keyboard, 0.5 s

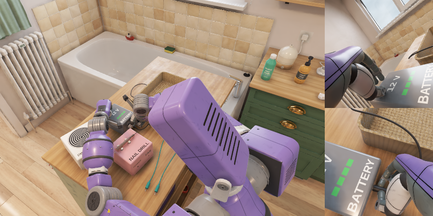R -170 854 737, -56 81 -19, 47 50 73, 0, tips 13 36 105, 18 57 109, 6 45 63, -10 44 55. L -275 781 783, -6 83 55, 9 56 -83, 11, tips 14 -35 124, 21 -60 125, 4 -60 125, -12 -61 122. Base. Camera 886, -1 70 71, 100 2 0

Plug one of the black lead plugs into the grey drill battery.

R> d4 f1 s2 L> w1 z16 thumb 1 0 1
